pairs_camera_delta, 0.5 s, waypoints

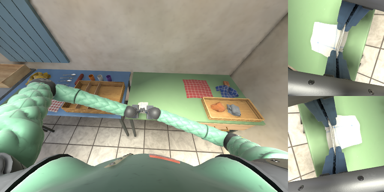R 25 145 892, -26 10 96, 3 -99 12, 2. L -44 141 894, 30 13 95, -4 99 -12, 3. Base. Head 0 52. Camera 1667, 0 -61 -79

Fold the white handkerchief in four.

R: position x=+0 y=-16 z=+2 rotation rx=-9.1 ry=-0.2 rz=+0.3 grip=-2 | L: position x=+0 y=-14 z=+1 rotation rx=-9.1 ry=-0.1 rz=+0.5 grip=-3 | base forward=+0 left=+0 turn_left=+0.0 | head pan=+0.1 tilt=+0.0
